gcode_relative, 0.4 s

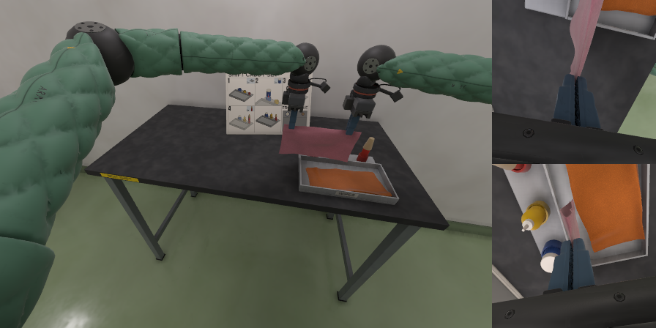R 745 -335 179, 0 0 -100, -98 18 0, 2. L 780 -144 179, 0 1 -100, -98 18 0, 2. Base. Camera 150 -2 512, 77 3 -64, 3 -100 0

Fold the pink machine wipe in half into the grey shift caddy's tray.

T1 G91 G1 X-9.9 Y-83.9 Z-3.3 A0.1 B0.0 C0.9 S0.0
T2 G91 G1 X-12.7 Y-83.1 Z-2.8 A0.1 B-0.2 C1.0 S0.0
